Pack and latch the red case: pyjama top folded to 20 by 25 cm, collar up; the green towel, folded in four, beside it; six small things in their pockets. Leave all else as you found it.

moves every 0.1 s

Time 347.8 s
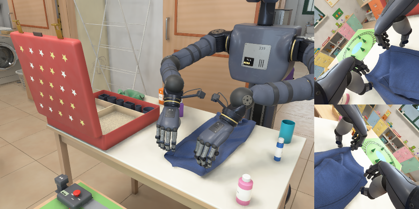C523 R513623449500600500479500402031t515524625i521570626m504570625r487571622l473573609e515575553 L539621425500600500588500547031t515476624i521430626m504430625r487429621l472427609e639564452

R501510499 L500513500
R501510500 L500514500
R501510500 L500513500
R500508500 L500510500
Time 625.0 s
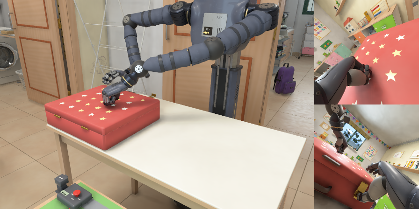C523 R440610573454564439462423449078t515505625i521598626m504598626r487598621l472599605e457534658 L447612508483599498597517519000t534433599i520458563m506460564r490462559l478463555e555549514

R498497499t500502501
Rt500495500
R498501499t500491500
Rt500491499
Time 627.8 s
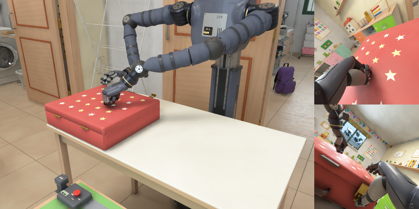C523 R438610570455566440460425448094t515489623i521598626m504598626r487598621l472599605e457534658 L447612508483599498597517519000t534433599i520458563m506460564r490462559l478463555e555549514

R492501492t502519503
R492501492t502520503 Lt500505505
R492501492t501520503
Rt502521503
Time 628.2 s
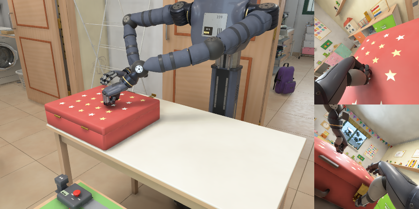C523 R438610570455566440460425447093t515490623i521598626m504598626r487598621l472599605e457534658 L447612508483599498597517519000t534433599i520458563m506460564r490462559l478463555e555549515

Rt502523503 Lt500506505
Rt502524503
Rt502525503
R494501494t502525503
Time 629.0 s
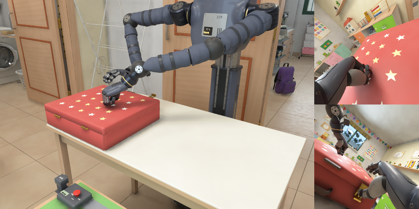C523 R442608573455565439461424448068t517516626i521598626m504598626r487598621l472599605e458533660 L447612507483599498597517519000t535433600i520458563m506460564r490462559l478463555e555549514

R524491503499498500500t498487499 L500515500
R526490493t498481499
R525489487500498500500t498482499
R525490484t499490499
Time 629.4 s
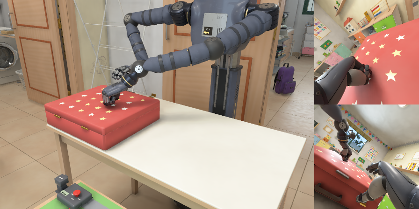C523 R455603570456564437463423448086t515497625i521598626m504598626r487598621l472599605e458533661 L447612508483599498597517519000t534433600i520458563m506460564r490462559l478463555e555549514

R524491483500498500500e495505489
R524492482
R523491479500498500500 L500515499
R523493479500497499500
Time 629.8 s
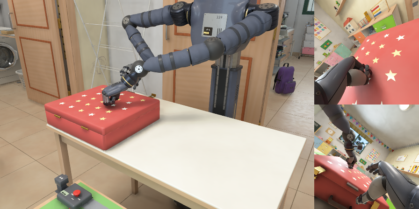C523 R465599564457564436464423447088t515495625i521598626m504598626r487598621l472599605e456536656 L447612508483599498597517519000t534433600i520458563m506460564r490462559l478463555e555549514

R523494479500497499500 Lt499505505
R522494478500497500500
R522494478500497500500
R522495477500497499500
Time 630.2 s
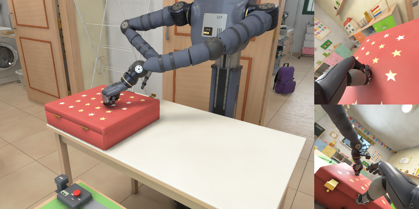C523 R477595554460564434467423445088t515495625i521598626m504598626r487598621l472599605e455542649 L447612508483599498597517519000t534433600i520458563m506460564r490462559l478463555e555549514

R521497477500498499500e497516472 Lt499504504
R521499476500498500500e497516469
R521501475500498500500e500519469
R518503476500498500500e501517471
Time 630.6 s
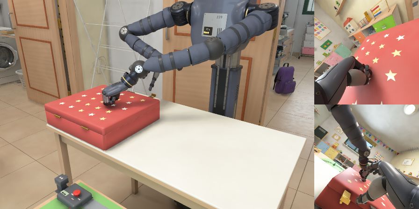C523 R488594544462564433468423444088t515495625i521598626m504598626r487598621l472599605e454549636 L447612508483599498597517519000t534433600i520458563m506460564r490462559l478463555e555549514

R513503481
R507502487
R502502493
R498502497
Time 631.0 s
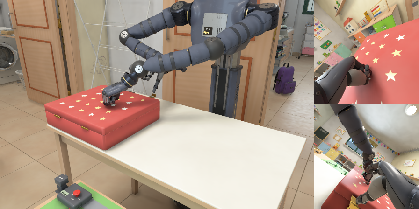C523 R491594539463564433469423444088t515495625i521598626m504598626r487598621l472599605e455553629 L447612508483599498597517519000t534433600i520458563m506460564r490462559l478463555e555549514

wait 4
R497502499
R496502499
hold
hold
R497502498501500499500
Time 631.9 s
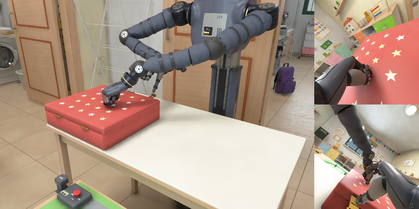C523 R491595539463564433469423444088t515495625i521598626m504598626r487598621l472599605e455553629 L447612508483599498597517519000t534433600i520458563m506460564r490462559l478463555e555549514

R497505498
R498508498
R499511500
R499512501
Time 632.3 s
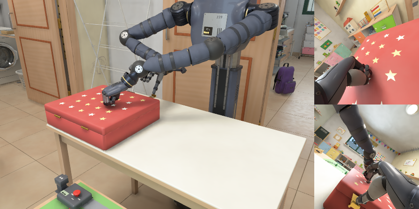C523 R491597539463564433469424444088t515495625i521598626m504598626r487598621l472599605e455554628 L447612508483599498597517519000t534433600i520458563m506460564r490462559l478463555e555549514

R498514500
R498514499
R498514499
R497514498e500503496
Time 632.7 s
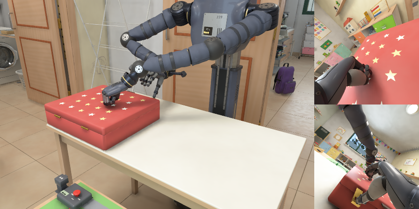C523 R492602540463564433469424444088t515495625i521598626m504598626r487598621l472599605e456557628 L447612508483599498597517519000t534433600i520458563m506460564r490462559l478463555e555549514

R495514497e500502495
R495513495
R494512494
R493510493
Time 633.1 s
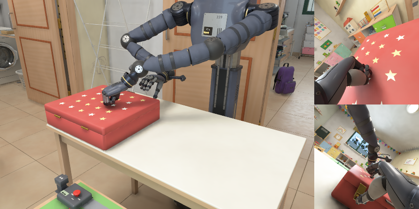C523 R490607538463564433469423444088t515495625i521598626m504598626r487598621l472599605e457558626 L447612508483599498597517519000t534433600i520458563m506460564r490462559l478463555e555549514

R493508493 Lt499504504
R494505495
R496503497
hold
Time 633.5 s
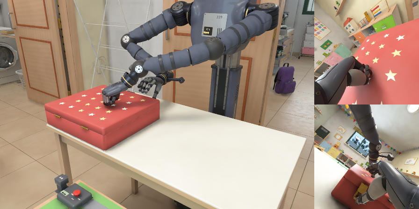C523 R489609537463564433469424444088t515495625i521598626m504598626r487598621l472599605e457559625 L447612508483599498597517519000t534433600i520458563m506460564r490462559l478463555e555549514

hold
hold
R497502498
R496502497500499500500
R496503497
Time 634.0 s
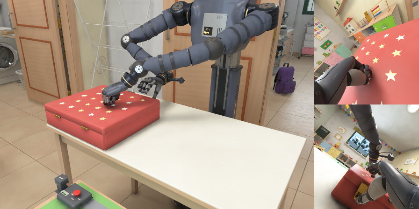C523 R489609536463564433469423444088t515495625i521598626m504598626r487598621l472599605e457559625 L447612508483599498597517519000t534433599i520458563m506460564r490462559l478463555e555549514

R496503497
R496503496
R495503496 Lt500503504
R495503496
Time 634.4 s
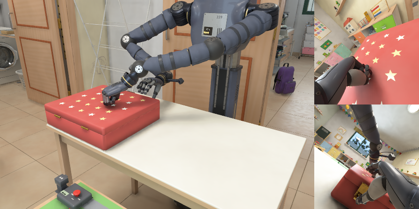C523 R488610535463564433469423444088t515495625i521598626m504598626r487598621l472599605e457559625 L447612508483599498597517519000t534433599i520458563m506460564r490462559l478463555e555549514

R496502496
R495502496t500501500 Lt499504504
R495502496t501502500
R494503495t501503500
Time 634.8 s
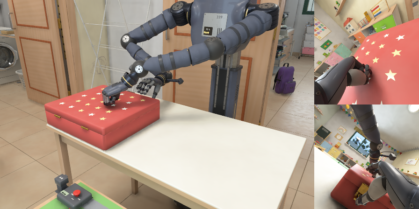C523 R488610535464565433469424443090t515493624i521598626m504598626r487598621l472599605e457559624 L447612508483599498597517519000t534433600i520458563m506460564r490462559l478463555e555549514

R494503495
R494502495t500505501
R494502494t500506501 Lt499505504
R493502493t500507501
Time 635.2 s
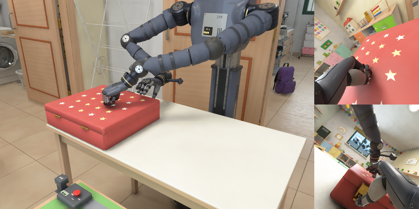C523 R487610534464565433469424443092t515492623i521598626m504598626r487598621l472599605e457558624 L447612508483599498597517519000t534433600i520458563m506460564r490462559l478463555e555549514

R493502493t500508501
R493502494
R493502494t500509502
R492501493t500510502
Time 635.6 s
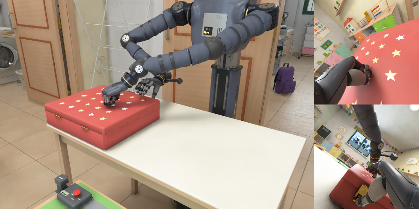C523 R487610533464566434468425442091t516492623i521598626m504598626r487598621l472599605e457558624 L447612508483599498597517519000t534433599i520458563m506460564r490462559l478463555e555549515

R492501492
Rt499512503
Rt499513503 Lt500505505
R494504495t499513502
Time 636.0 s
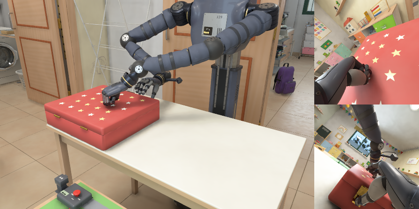C523 R486609532465566434468425442091t516492624i521598626m504598626r487598621l472599605e456557624 L447612507483599498597517519000t534432599i520458563m506460564r490462559l478463555e555549515

Rt498513502
L501515500
Rt498513502 Lt500507506
Rt497513501
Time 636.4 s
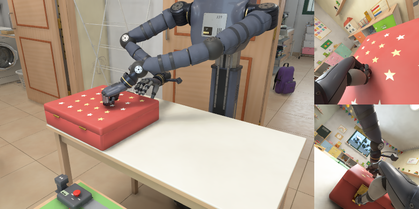C523 R486609532465566434468425442088t516495625i521598626m504598626r487598621l472599605e456558624 L446612507483599498597517519000t534431598i520457563m506460564r490462559l478463555e555549515

L502516500t500508506
hold
hold
Rt497512501e504507507 Lt500509507
Re508514518
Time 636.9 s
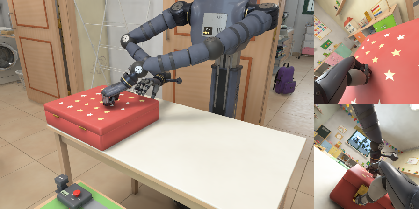C523 R486609532465566434468425442088t516495624i521598626m504598626r487598621l472599605e457559625 L446612507483599498597517519000t534431598i520457563m506460564r490462559l478463555e555549515

Re511517523 Lt500510507
Rt497512502e513517522
Re514517521
Rt496512502e515517521 Lt500510508
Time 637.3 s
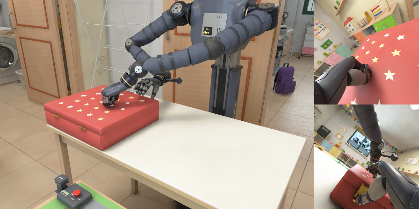C523 R486609532465566434468425442088t516495624i521598626m504598626r487598621l472599605e462565635 L446612507483599498597517519000t534431597i520457563m506460564r490462559l478463555e555549515

Re517517520 Lt501511508
R494502496t496512501e518517519
Re519518518
Re521518518 Lt500511508
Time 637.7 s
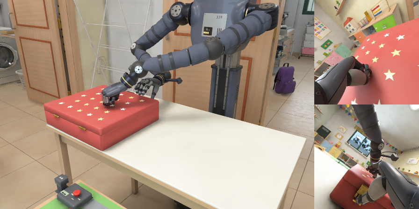C523 R486609532465566434468425442088t515495624i521598626m504598626r487598621l472599605e469572643 L446612507483599498597517519000t534432597i520458563m506460564r490462559l478463555e555549515

Re523517517
Re525517516
Rt496513501e527518515
Re529518514
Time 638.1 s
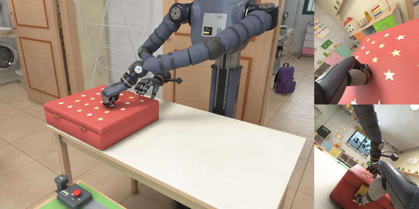C523 R486609532465566434468425442088t515495624i521598626m504598626r487598621l472599605e479579651 L446612507483599498597517519000t534432597i520458563m506460564r490462559l478463555e555549515

Re531518513
Re534518511
Re537518509 Lt500510509
Re539517507
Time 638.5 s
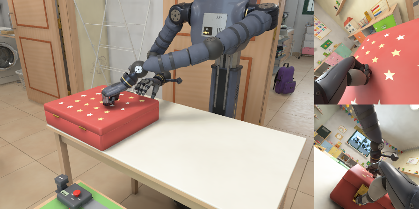C523 R486609532465566434468425442088t515495624i521598626m504598626r487598621l472599605e493586656 L446612507483599498597517519000t534432598i520458563m506460564r490462559l478463555e555549515

Re541517505
Re543516502
Re544515499 Lt500511508
R494502497t496509502i500504500m500504500r500505500l500503498e543512498
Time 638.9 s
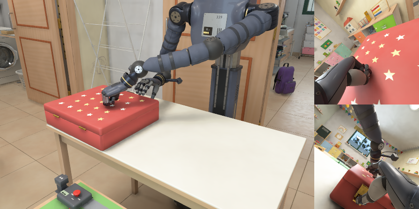C523 R486610532465566434468425442088t515496624i521598626m504598626r487598621l472599605e510592658 L446612507483599498597517519000t534432598i520458563m506460564r490462559l478463555e555549515

R498500504t496504502i500507499m500508500r500509500l500506497e533505503
R503498511t495502501i500506499 Lt500511509
R507496520t497497499i500503499l500503499 L502516500
R506494528500499500500t502491498
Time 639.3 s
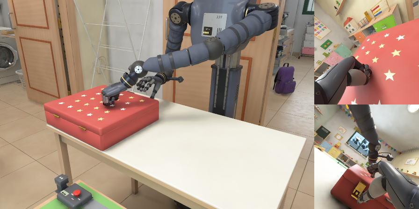C523 R489608539464565433469424443093t511497625i521605624m504606626r487607622l472604602e520592663 L446612507483599498597517519000t534432598i520458563m506460564r490462559l478463555e555549515

R499493530t504490498 L502515500
R489493529501498500500
R483494528e492479527
R479495527501498499500e495479524
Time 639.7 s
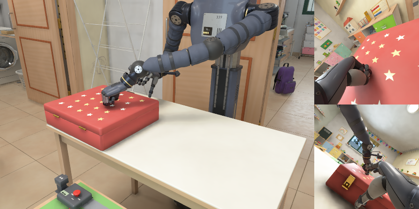C523 R484605552466566433470425441096t515488623i521605624m504606626r487607622l473603603e520583675 L446612507483599498597517519000t534432598i520458563m506460564r490462559l478463555e555549515

R478496526l499502499e502481520
R478495526501499499500e511485517
R478495526501499499500e527494510
R478495526501498499500e542503500
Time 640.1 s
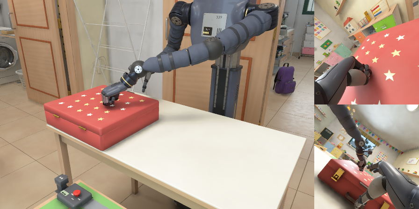C523 R475602564468567433471426440096t515488623i521605624m504606626r487607622l472604602e525577683 L446612507483599498597517519000t534432598i520458563m506460564r490462559l478463555e555549515

R479495527502498499500e536501499
R480495528503498499500e518495504
R480494528503497499500
R480493527503497499500 Lt500510508
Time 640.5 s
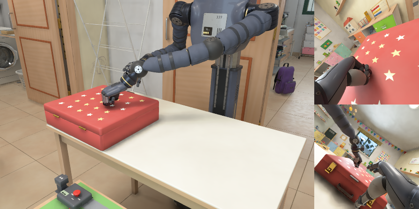C523 R467599576472570434473429436096t515488623i521605624m504606626r487607622l472605602e535575684 L446612507483599498597517519000t534432598i520458563m506460564r490462559l478463555e555549515

R480493527503497499500
R480493527502497499500
R480493527502497499500
R479494526503497499500
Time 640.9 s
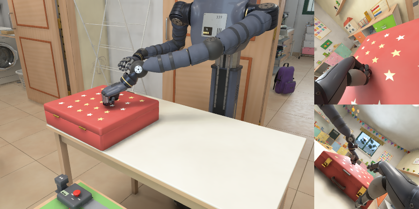C523 R460596588476573436475431432096t515488623i521605624m504606626r487607622l472605602e533571688 L446612507483599498597517519000t534432598i520458563m506460564r490462559l478463555e555549515

R479493526503497499500
R479493526503497498500
R479493526503497498500e491493505
R480493525503497499500e491495503
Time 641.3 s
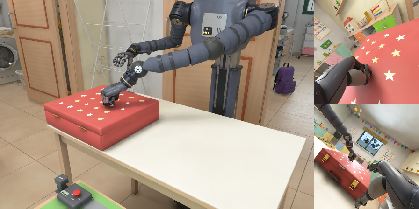C523 R451592600480576438477435428096t515488623i521605624m504606626r487607622l472605602e529567691 L446612507483599498597517519000t534432598i520458563m506460564r490462559l478463555e555549515

R484495519502498499500e492495503
R489497512e494495503
R494499506
hold
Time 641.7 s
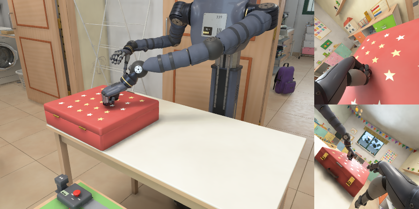C523 R448590605482577438478436427096t515488623i521605624m504606626r487607622l472605602e527565692 L446612507483599498597517519000t534432598i520458563m506460564r490462559l478463555e555549515

hold
R498501498500499500500 Lt500509508
hold
hold
R498502499
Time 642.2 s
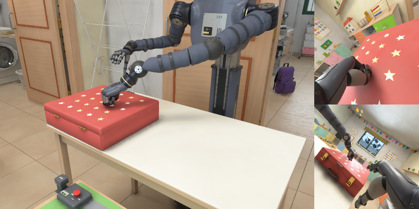C523 R448590605482576438478436427096t515488623i521605624m504606626r487607622l472605602e527565692 L446612507483599498597517519000t534432598i520458563m506460564r490462559l478463555e555549515

hold
L500500499499500499500
L502498500
L504490500t500508506
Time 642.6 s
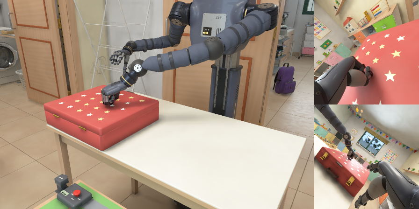C523 R447591605482577438478436427096t515488623i521605624m504606626r487607622l472605602e527566692 L447611508484599498597516519000t534439604i520458564m506460564r490462559l478463555e555548513

L508477501499499499500
L512467499499497499500t500498499
L518468498499496499500t500494496
R500500500 L524473497500496499500t500493495e521484470
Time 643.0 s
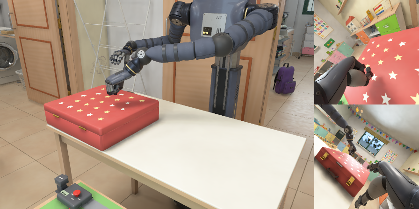C523 R447591605482577438478436427096t515488623i521605624m504606626r487607622l472605602e527565692 L453598507485599496596515523000t534438604i520458564m506460564r490462559l478463555e561543503

L528477496500496499500
L531481495500496499500
L533483495500497499500
L534484494500497499500
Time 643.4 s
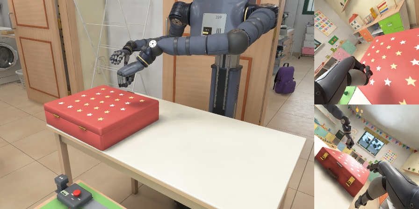C523 R447591605482577438478436427096t515488623i521605624m504606626r487607622l472605602e527565692 L466590505486599495595515528000t534436602i520458564m506460564r490462559l478463555e572538492

L534486494501496499500
L534487494501496498500e526492482
L534488493500496498500e526489483
L535489493500496498500
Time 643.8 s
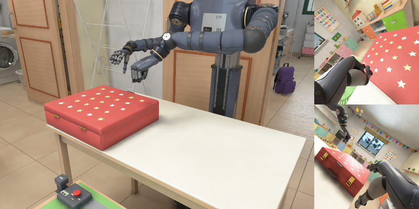C523 R447591605482577438478436427096t515488623i521605624m504606626r487607622l472605602e527565692 L481584502488599494593513534000t534436602i520458564m506460564r490462559l478463555e584535483

L535490494501496498500
L535490494501496499500
L535490493501495499500
L535490493501495498500
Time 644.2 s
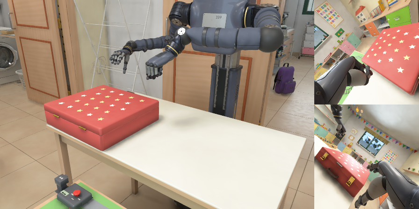C523 R447591605482577438478436427096t515488623i521605624m504606626r487607622l472605602e527565692 L497579499490599494590512541000t534436602i520458564m506460564r490462559l478463555e596533478

L535491493500496498500e528491491
L535492492500496498500e529491492
L535493492501495499500e529492494
L535494492501495499500
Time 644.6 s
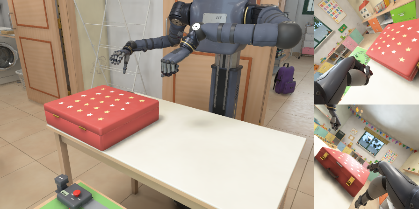C523 R447591605482577438478436427096t515488623i521605624m504606626r487607622l472605602e527565692 L510576497491599494588510546000t534436602i520458564m506460564r490462559l478463555e609530475

L536495492501496499500
L536496492500496498500
L536497492500496498500
L531498493501496499500
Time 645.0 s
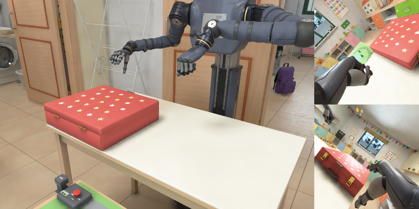C523 R447591605482577438478436427096t515488623i521605624m504606626r487607622l472605602e527565692 L528574493493600494585509553000t534436602i520458564m506460564r490462559l478463555e624528474

L522499495501497499500
L512500497
L504500499
hold
